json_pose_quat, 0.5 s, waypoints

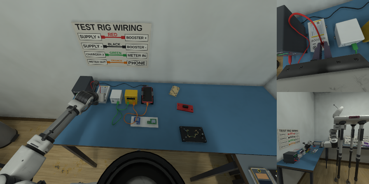R 736 280 79, 70 1 -72, 0 -100 -2, 9. Base. Camera 249 4 666, 67 3 -74, 5 -100 0
{"arm": {"position": [0.736, 0.280, 0.079], "rotation": [0.008, -0.927, 0.002, -0.375], "gripper": 0.009}, "base": [0.000, 0.000, 0.000]}

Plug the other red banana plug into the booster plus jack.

{"arm": {"position": [0.741, 0.280, 0.068], "rotation": [0.003, -0.931, 0.001, -0.365], "gripper": 0.000}}
